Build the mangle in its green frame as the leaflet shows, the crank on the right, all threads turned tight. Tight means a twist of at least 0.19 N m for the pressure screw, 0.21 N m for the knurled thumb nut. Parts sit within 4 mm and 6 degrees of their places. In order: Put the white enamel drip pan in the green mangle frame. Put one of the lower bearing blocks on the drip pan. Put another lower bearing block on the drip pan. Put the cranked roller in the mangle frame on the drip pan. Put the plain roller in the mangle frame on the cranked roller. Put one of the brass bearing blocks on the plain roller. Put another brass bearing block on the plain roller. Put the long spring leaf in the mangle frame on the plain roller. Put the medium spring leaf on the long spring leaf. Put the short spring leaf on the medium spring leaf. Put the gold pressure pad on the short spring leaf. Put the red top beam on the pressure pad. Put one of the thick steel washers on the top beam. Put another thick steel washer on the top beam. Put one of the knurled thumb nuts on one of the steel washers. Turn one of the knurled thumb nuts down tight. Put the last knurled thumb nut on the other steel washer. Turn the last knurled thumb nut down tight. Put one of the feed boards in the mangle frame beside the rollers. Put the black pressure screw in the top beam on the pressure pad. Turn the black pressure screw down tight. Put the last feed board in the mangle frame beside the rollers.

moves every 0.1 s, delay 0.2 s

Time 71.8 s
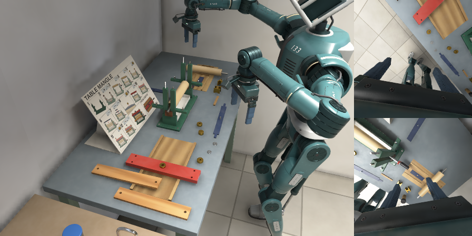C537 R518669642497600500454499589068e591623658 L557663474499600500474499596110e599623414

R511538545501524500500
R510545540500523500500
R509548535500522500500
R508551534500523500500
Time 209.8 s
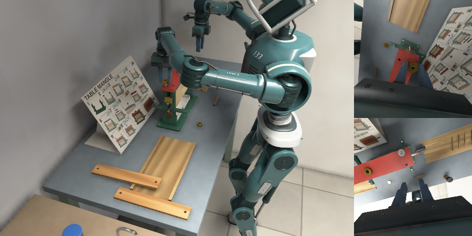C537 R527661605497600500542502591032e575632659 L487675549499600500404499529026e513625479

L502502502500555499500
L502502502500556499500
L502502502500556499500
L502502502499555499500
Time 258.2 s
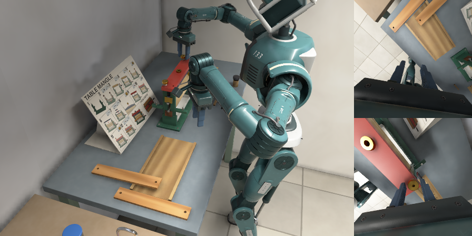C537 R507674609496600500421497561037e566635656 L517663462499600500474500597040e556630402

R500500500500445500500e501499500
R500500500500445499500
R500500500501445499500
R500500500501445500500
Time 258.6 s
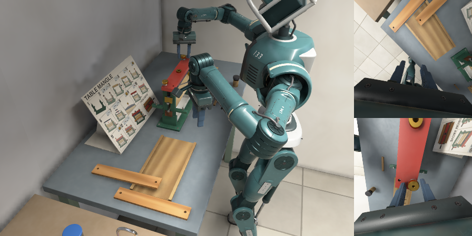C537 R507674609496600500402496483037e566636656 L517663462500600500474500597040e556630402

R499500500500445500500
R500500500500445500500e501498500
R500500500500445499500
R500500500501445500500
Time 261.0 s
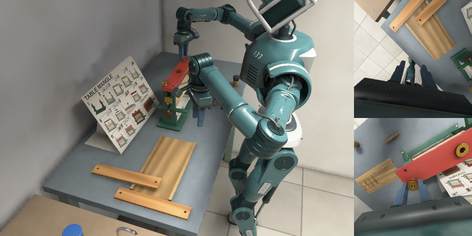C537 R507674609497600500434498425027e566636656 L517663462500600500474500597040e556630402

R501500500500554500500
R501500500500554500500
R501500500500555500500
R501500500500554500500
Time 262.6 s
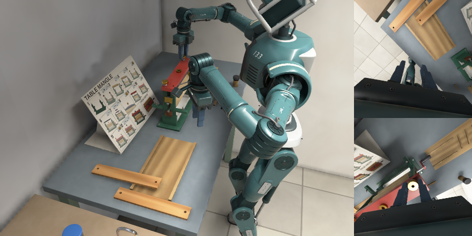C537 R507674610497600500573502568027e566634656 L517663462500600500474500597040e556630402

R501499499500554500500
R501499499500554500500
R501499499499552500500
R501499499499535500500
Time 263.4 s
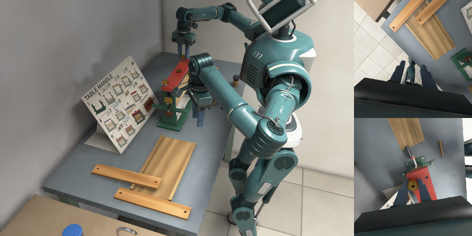C537 R507674610497600500588502452027e566634656 L517663462500600500474500597040e556630402

hold
hold
hold
hold
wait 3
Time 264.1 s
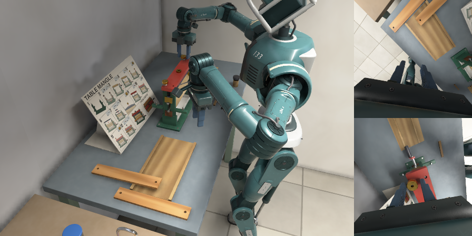C537 R507674609497600500588502453038e566634656 L517663462499600500474500597040e556630402

R500501500500498500500
R500501500500482500500
R500501500500461500500e502498501
R500500500500449500500
R500499500500446500500
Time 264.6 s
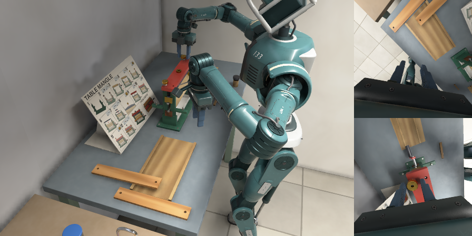C537 R507674609497600499593502463038e566634656 L517663462500600500474500597040e556630402

R500500500500446500500
R500500500500447500500
R500500501501446500500
R500500500501446500500
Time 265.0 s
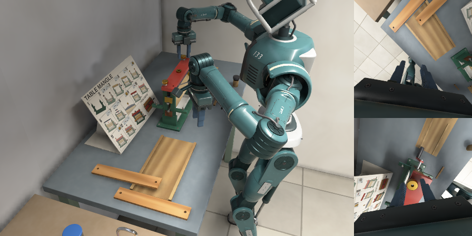C537 R507674609497600499592503540038e566634656 L517663462500600500474500597040e556630402

R500500500500446500500e499498499
R500500500500445500500
R500500500500446500500
R500501500500447500500
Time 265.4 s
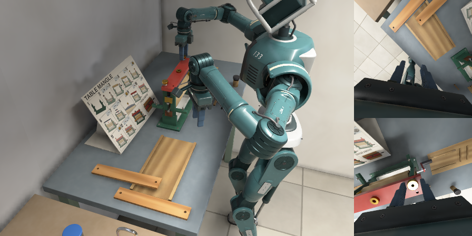C537 R507674609498600500534501594038e566635656 L517663462500600500474500597040e556630402

R500500500500446500500
R500500500500446500500
R500500500501447500500e500499500
R500500500501446500500
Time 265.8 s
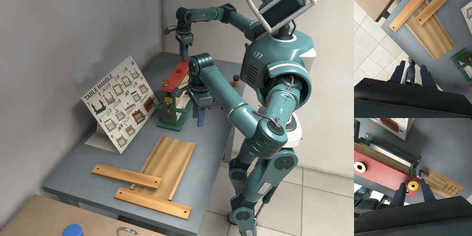C537 R507674609497600500455499589038e566635656 L517663462500600500474500597040e556630402

R500500500500446500500
R500500500500446500500
R500500500500445500500e501498500
R500500500500446500500
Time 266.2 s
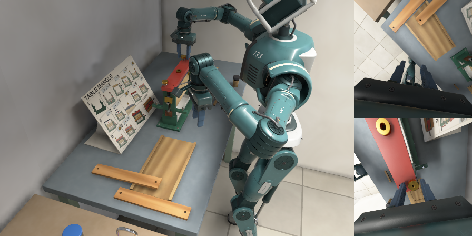C537 R507674609497600500405497530038e566635656 L517663462500600500474500597040e556630401

R500500500500446500500
R500500500501445500500
R500500501501446500500
R500500500500446499500
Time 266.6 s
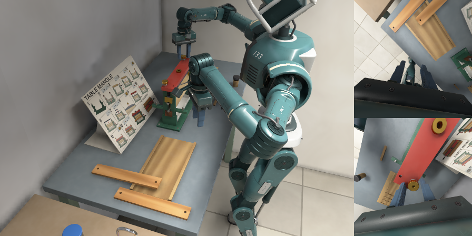C537 R507674609496600499413497451038e566635656 L517663462500600500474500597040e556630402

R500500500500446499500
R500500500500446500500e501498500
R499500500500447500500
R500500500501448500500
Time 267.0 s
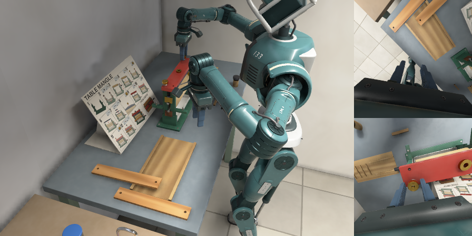C537 R507674609497600499476499403038e566637656 L517663462500600500474500597040e556630402

R500500500501465500500
R500500500500486500500
hold
R500500500500500500500
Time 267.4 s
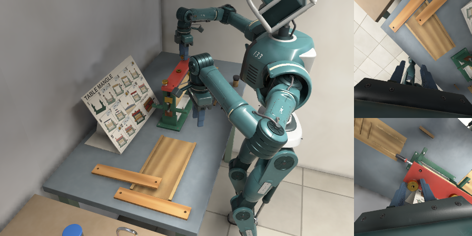C537 R507674609497600500544501410038e566636656 L517663462500600500474500597040e556630402

R500500500500500500479
hold
hold
hold
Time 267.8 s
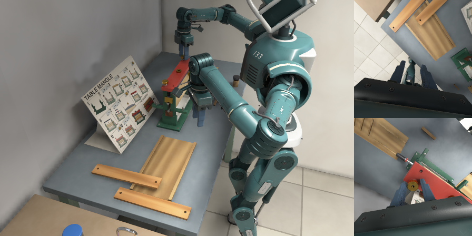C537 R507674609497600500546501411032e566636656 L517663462500600500474500597040e556630402

R500500499500502500500
R500500499500518500500
R500500499500539500500
R500500500500551500500
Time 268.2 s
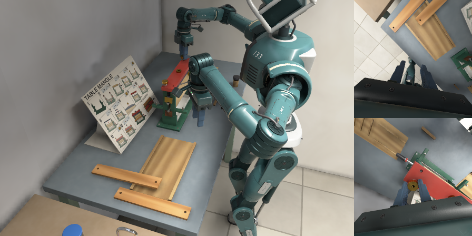C537 R507674610497600500545501411026e566636656 L517663462500600500474500597040e556630402

R500500500500554500500e501496500
R500500500500554500500
R500500500500554500500
R500500500500554500500
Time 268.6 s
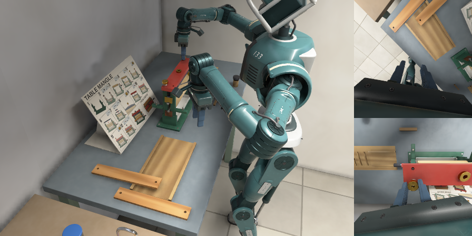C537 R507674609497600500479499402026e566636656 L517663462500600500474500597040e556630402

R500500500500554500500
R500500500500553500500
R501500500500554501500
R501500500500554501500e503495501
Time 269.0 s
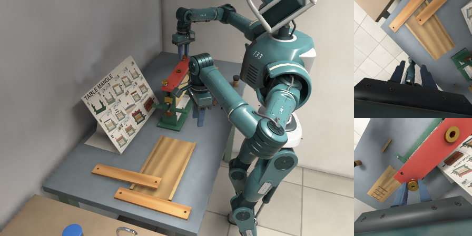C537 R507674609498600500415498448026e566636656 L517663462500600500474500597040e556630402

R501500500499554500500
R501500500499554500500
R501500500500554500500
R501500500500554500500
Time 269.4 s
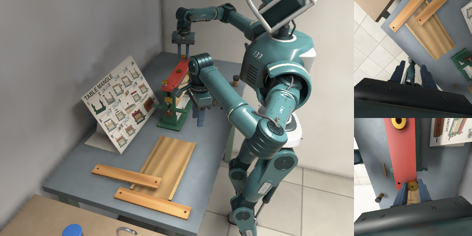C537 R507674609497600500403498526026e566635656 L517663462500600500474500597040e556630402

R501500500500554500500
R502500500500554500500
R502500500500554500500
R502499500499554500500e503495501
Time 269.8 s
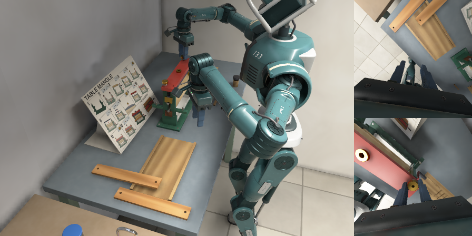C537 R507674609497600500452499588026e566635656 L517663462500600500474500597040e556630402

R502499500499554500500
R502499500499553500500
R502499499499554499500
R502499499499554499500
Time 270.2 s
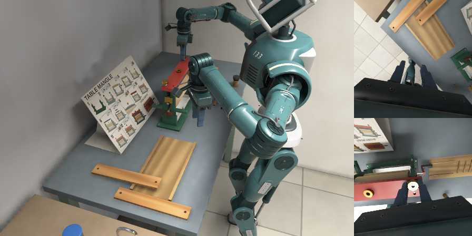C537 R507674610497600499531501595026e566634656 L517663462500600500474500597040e556630402

R501499499499554500500
R501499499500554500500
R501499499499554500500
R501499499499553500500e501496500
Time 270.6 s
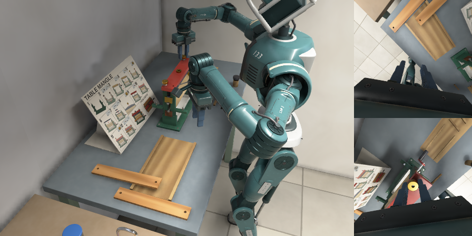C537 R507674610497600499590503543026e566634656 L517663462500600500474500597040e556630402

R501499499500552500500
R501499499500536500500
R501499499500514500500
hold
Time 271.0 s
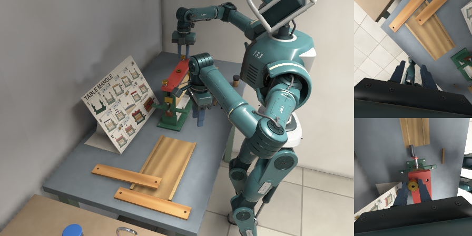C537 R507674610497600500593503465026e567633656 L517663462500600500474500597040e556630402

hold
R501499499500500500511
hold
hold
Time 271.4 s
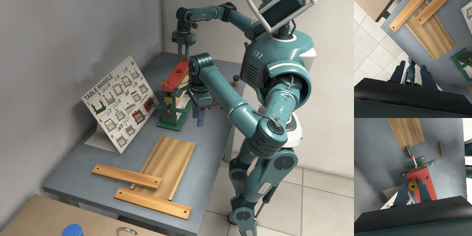C537 R507674610497600500588503453026e567633656 L517663462500600500474500597040e556630401

hold
hold
R500501500
R500501500500491500500
R500501500500470500500
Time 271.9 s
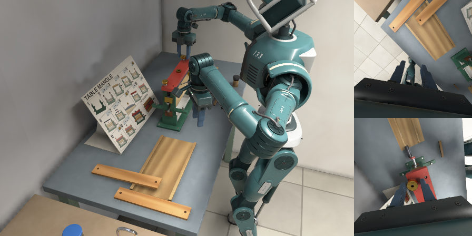C537 R507674609497600500588503453037e567633656 L517663462500600500474500597040e556630401

R500500500500453500500
R500500500500447500500
R500500500500447500500
R500500500501447500500e499497499
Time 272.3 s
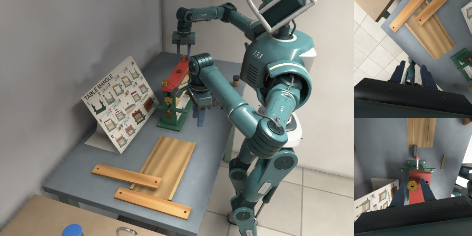C537 R507674609497600499600503501037e566634656 L517663462500600500474500597040e556630401

R500500500501446500500
R500500500500445500500
R500500500500446500500
R500500501501447500500
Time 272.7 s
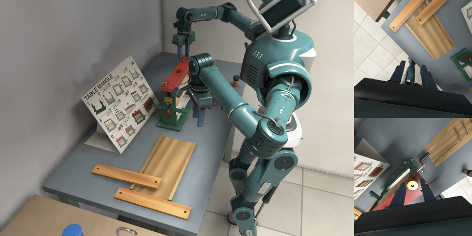C537 R507674609497600500568502573037e566634656 L517663462500600500474500597040e556630402

R500500500501446500500
R500500500500445500500
R500500500500446500500e501497500
R500500500501446500500
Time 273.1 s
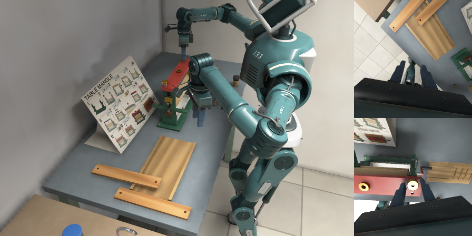C537 R507674609497600500495500600037e566635656 L517663462500600500474500597040e556630402

R500499500501446500500
R500500500500446499500
R500501500500446499500
R500500500500446500500
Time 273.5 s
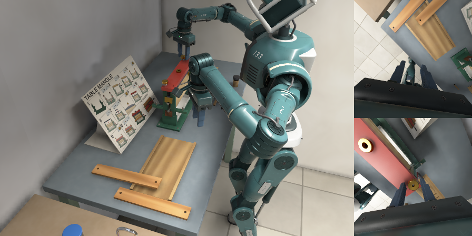C537 R507674609497600500424497565037e566635656 L517663462500600500474500597040e556630402

R500500500500446500500
R500500500501447500500
R499500500501446500500e500499500
R499500500500445500500
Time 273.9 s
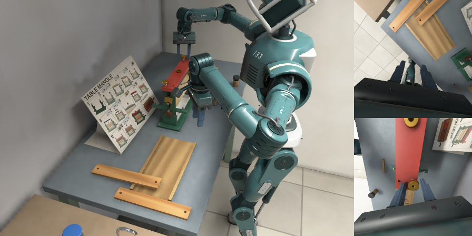C537 R507674609497600500401497490037e566636656 L517663462500600500474500597040e556630402

R500500500500446500500
R501500500500447500500
R500500500501446500500
R500500500501445500500e500497499
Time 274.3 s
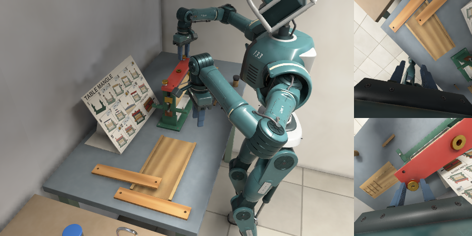C537 R507674609496600500439497421037e566636656 L517663462500600500474500597040e556630401

R500500500500445500500
R500500500500447499500
R500500500501455499500
R500500500501476500500
